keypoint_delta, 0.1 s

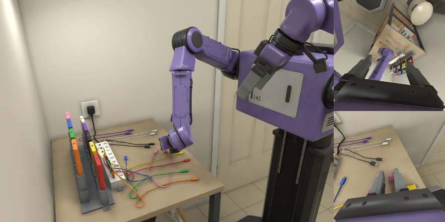R -17 518 908, -27 57 77, 94 -1 34, 27. L 214 185 607, -39 86 33, -65 0 -76, 94. Base. Camera 1343, -1 37 93, 100 3 0

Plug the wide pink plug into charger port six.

R498524501503496505504497501 L500500500 B500500500
